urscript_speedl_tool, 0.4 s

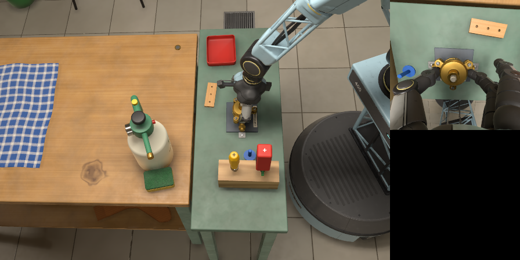R 54 1243 695, -15 99 1, 5 0 100, 61, tips 0 -47 176, 30 96 176, 0 38 178, -30 103 173. Camera 1315, -8 89 44, 100 9 0

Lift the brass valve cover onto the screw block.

speedl(in_tool([0.012, 0.002, -0.081, 0.00, 0.00, 0.00]), a=5)
rq_move(177)
set_thumb([0.000, 0.000, 0.000])
set_index([0.000, 0.000, 0.000])
set_middle([0.000, 0.000, 0.000])
set_ring([0.000, 0.000, 0.000])
